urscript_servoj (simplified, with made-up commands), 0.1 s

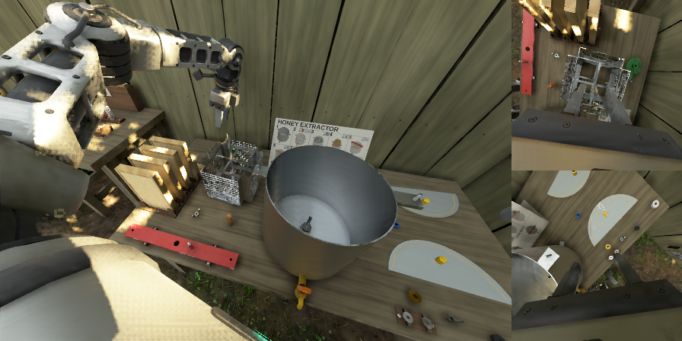R joints 96 71 -86 115 -98 92 -113, 432 -332 399, 23 -10 -97, -41 -91 0, 62. L joints 108 38 -125 60 -79 84 -64, 556 388 351, -4 26 -97, 99 14 0, 40. Torso joints 472. Base. Head 26 46. Camera 112 35 666, 62 31 -72, 44 -90 0
right: servoj([1.6761, 1.2308, -1.5033, 1.9989, -1.7070, 1.6108, -1.9657])
right: rq_move(112)
left: servoj([1.8784, 0.6592, -2.1804, 1.0493, -1.3850, 1.4584, -1.1231])
left: rq_move(162)
set_torso([0.472])
set_base([0.000, 0.000, 0.0000])
set_head([0.4551, 0.8036])

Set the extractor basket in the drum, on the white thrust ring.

left: servoj([1.8231, 0.6417, -2.1783, 1.0325, -1.3952, 1.4119, -1.1175])
set_base([0.000, 0.000, 0.0001])
